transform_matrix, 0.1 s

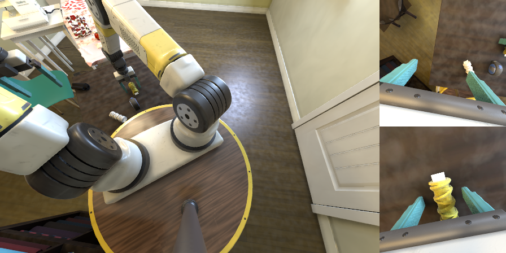R 661 28 22, 0 0 -100, 7 -100 0, 84. L 550 344 290, 0 0 -100, 0 -100 0, 110. Camera -80 -28 708, 38 -21 -90, -47 -88 0
right matrix: 0.998 0.070 0.002 0.661 0.070 -0.998 0.005 0.028 0.002 -0.005 -1.000 0.022; gripper: 0.084
left matrix: 1.000 0.000 -0.002 0.550 0.000 -1.000 -0.001 0.344 -0.002 0.001 -1.000 0.290; gripper: 0.110

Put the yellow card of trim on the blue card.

right matrix: 0.996 0.085 -0.001 0.655 0.085 -0.996 0.004 0.026 0.000 -0.004 -1.000 0.021
left matrix: 1.000 0.000 -0.001 0.550 0.000 -1.000 0.000 0.344 -0.001 0.000 -1.000 0.289
